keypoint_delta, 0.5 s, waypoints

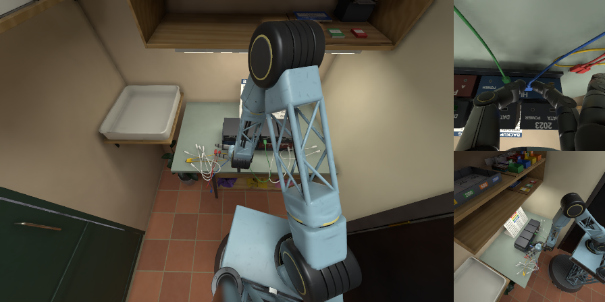R 64 829 555, 0 73 68, -100 -1 2, 10, tips 0 -18 175, 30 121 160, 0 14 178, -30 126 156. Base. Camera 896, 0 83 55, 100 0 0

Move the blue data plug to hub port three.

R516523504489501500509501499t500530484i500505495m500455472r500500500 B500500500
